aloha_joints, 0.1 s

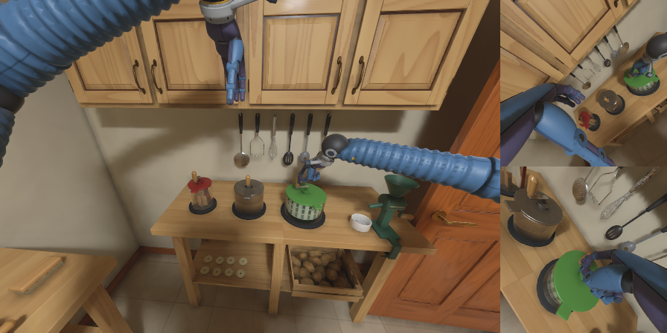R joints 97 50 -92 107 -107 68 -134, 740 -201 222, -9 -3 -100, 96 27 -9, 0, tips 34 90 107, 30 115 143, 6 31 68, -9 29 62. L joints 123 37 -74 113 92 -104 75, 530 81 604, 0 0 -100, -100 0 0, 116, tips 15 27 139, 23 -111 142, 6 -111 142, -11 -112 137. Torso joints 428. Camera 92 7 628, 90 8 -43, 9 -100 0
[2.151, 0.654, -1.283, 1.966, 1.608, -1.818, 1.308, 1.00, 0.015, 0.027, 0.139, 0.023, -0.111, 0.142, 0.006, -0.111, 0.142, -0.011, -0.112, 0.137, 1.701, 0.868, -1.611, 1.872, -1.872, 1.191, -2.347, 0.00, 0.034, 0.090, 0.107, 0.030, 0.115, 0.143, 0.006, 0.031, 0.068, -0.009, 0.029, 0.062, 0.428]

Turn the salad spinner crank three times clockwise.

[2.151, 0.654, -1.283, 1.967, 1.608, -1.818, 1.308, 1.00, 0.015, 0.027, 0.139, 0.023, -0.111, 0.142, 0.006, -0.111, 0.142, -0.011, -0.111, 0.137, 1.692, 0.832, -1.605, 1.798, -1.864, 1.177, -2.385, 0.00, 0.034, 0.090, 0.107, 0.031, 0.119, 0.141, 0.005, 0.031, 0.068, -0.009, 0.028, 0.062, 0.428]
